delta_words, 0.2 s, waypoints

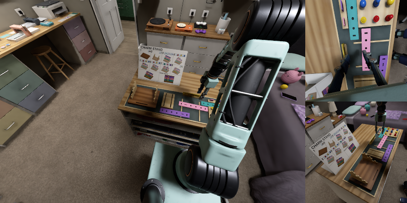R 362 607 476, 0 100 0, -6 0 -100, 49. Base. Camera 730, 0 83 56, 100 0 0

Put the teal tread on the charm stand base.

R right 42 down 21 near 6 cw 8 B500500500
